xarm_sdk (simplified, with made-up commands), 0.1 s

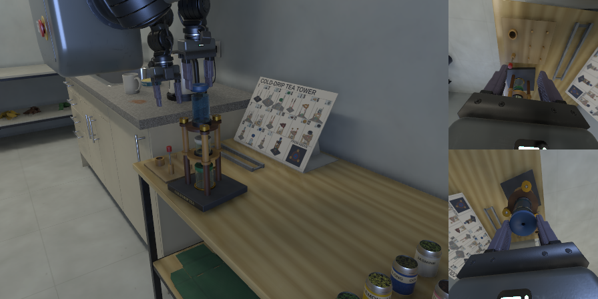R 284 -9 1112, 1 0 -100, -100 3 -1, 53. L 294 235 1008, -1 -17 -99, 100 -9 0, 63. Base. Camera -192 -880 1312, 50 78 -38, 84 -55 -2
right.set_servo_cartesian([283.6, -8.9, 1111.6, -179.6, -0.2, -91.9])
right.set_gripper_position(477)
left.set_servo_cartesian([293.6, 234.7, 1008.1, 180.0, 9.7, 85.1])
left.set_gripper_position(572)
base.move(0.0, 0.0, 0.0)

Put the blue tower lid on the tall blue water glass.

right.set_servo_cartesian([284.2, -9.7, 1106.6, -179.6, -0.2, -91.9])
right.set_gripper_position(450)
left.set_servo_cartesian([293.8, 234.7, 1008.3, 180.0, 9.7, 85.1])
base.move(0.1, 0.0, 0.0)
